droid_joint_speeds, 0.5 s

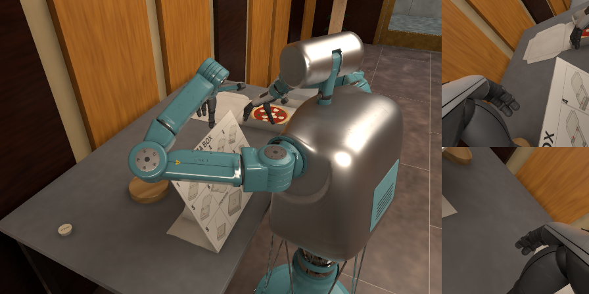R joints 65 66 -58 132 58 -70 39, 453 -218 133, 0 0 -100, 90 43 0, 96, tips 15 -12 123, 22 106 124, 4 106 126. L joints 101 47 -50 132 86 -101 56, 401 149 331, 0 0 -100, -91 42 0, 62, tips 15 -8 124, 21 -85 125, 4 -86 125. Torso joints 259. Base. Camera -254 792 885, 55 -59 -59, -74 -67 -2

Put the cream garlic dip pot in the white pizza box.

[0.00, 0.00, 0.00, 0.00, 0.00, 0.01, 0.00, 0.00, 0.000, 0.000, 0.000, 0.000, 0.000, 0.000, 0.000, 0.000, 0.000, 0.00, -0.01, 0.00, 0.00, 0.00, 0.00, 0.00, 0.35, 0.000, 0.000, 0.000, 0.000, 0.000, 0.000, 0.000, 0.000, 0.000, 0.000, 0.032, 0.118, 0.000]
